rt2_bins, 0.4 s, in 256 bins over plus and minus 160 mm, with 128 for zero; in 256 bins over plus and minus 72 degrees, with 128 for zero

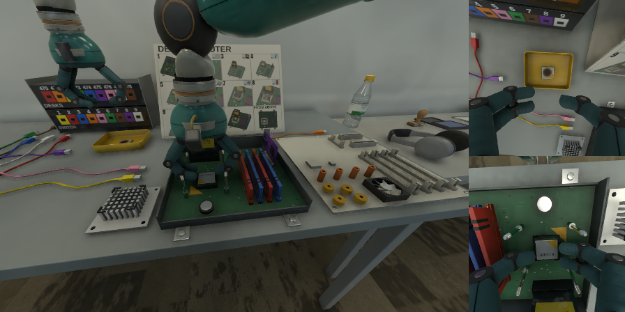R 448 10 30, 1 0 -100, 0 100 0, 32, tips 0 -25 130, 12 24 131, -12 24 131. L 648 263 126, 9 1 -100, 6 -100 -1, 33, tips 0 26 130, 12 -24 131, -12 -25 131. Base. Head -8 33. Camera 196 -12 234, 83 -12 -54, -14 -99 0

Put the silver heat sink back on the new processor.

0 128 128 165 128 128 128 189 128 128 128 128 128 128 128 128 128 128 128 128 128 128 128 188 128 128 128 128 128 128 128 128 128 128 128 128 128 128
